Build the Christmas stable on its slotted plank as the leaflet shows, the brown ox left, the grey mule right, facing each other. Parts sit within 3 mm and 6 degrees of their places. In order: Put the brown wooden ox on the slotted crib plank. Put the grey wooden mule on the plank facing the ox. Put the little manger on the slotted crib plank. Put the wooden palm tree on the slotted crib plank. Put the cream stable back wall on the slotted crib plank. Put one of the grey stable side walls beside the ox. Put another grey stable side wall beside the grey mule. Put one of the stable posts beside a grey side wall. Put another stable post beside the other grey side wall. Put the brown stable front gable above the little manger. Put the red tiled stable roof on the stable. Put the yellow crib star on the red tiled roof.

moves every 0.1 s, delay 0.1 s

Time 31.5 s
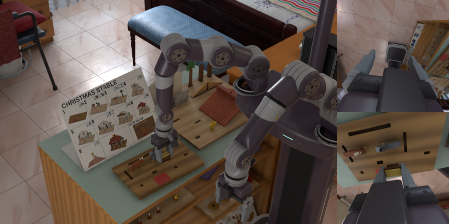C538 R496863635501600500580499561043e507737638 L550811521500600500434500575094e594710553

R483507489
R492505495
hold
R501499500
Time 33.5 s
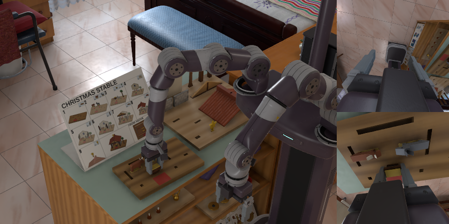C538 R487873629500600501580499561043e504748634 L550811521500600500434500575094e594710553

hold
R501500500500500500500
R501493501
R501486501
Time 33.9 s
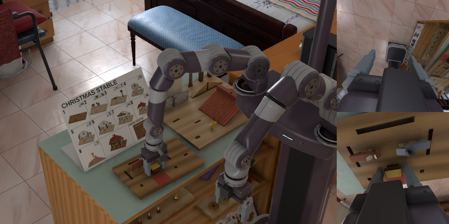C538 R487874629501600502580498561058e504749634 L549811521500600500434500575094e594710553

R502475501
R502465502
R504458511500498500500
R507456522500494500500
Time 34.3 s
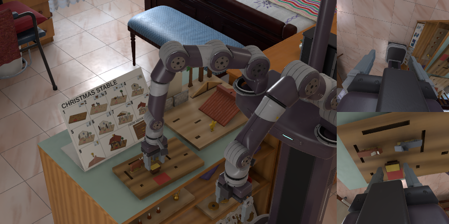C538 R487865630500600502580499561058e506740635 L550811521500600500434500575094e594710553

R510463535500490500500
R513474545501486499477
R514485551501484499500
R515491553501483499500
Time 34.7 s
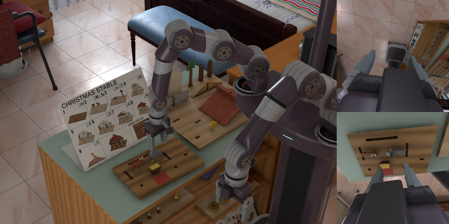C538 R491850643499600501571500571046e510725645 L550811521500600500434500575094e594710553

R515493554501483500500
R515493554501483500500
R516493554501483499500
R515492555501483499500
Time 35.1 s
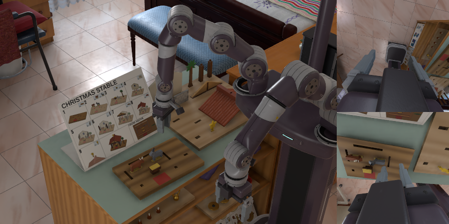C538 R497847665499600501551500586035e512721663 L550811521500600500434500575094e594710553

R514492555500483500500
R514492555500483500500
R514492555501482499500
R514492555501482499500
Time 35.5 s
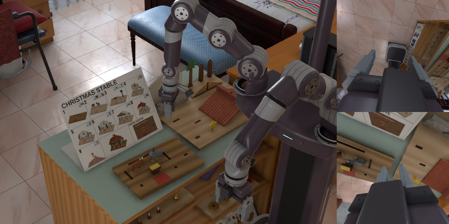C538 R503844687499600500529500596035e517718681 L550811521500600500434500575094e594710553

R515493555501483500500
R516493555501483500500
R516493555501483500500
R516493554501483499500
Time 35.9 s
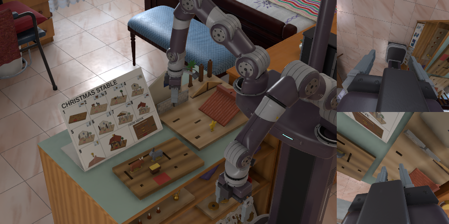C538 R509842709499600500504500600035e526717697 L550811521500600500434500575094e593710553

R517493554501483499500
R517493554501483500500
R516493554501483500500
R516493554501483499500
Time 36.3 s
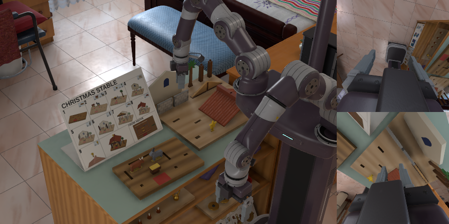C538 R515839731499600500479500598035e535719708 L550811521500600500434500575094e593710553

R516493554501483499500
R516494554501483500500
R516494554501483500500
R516493554501483500500
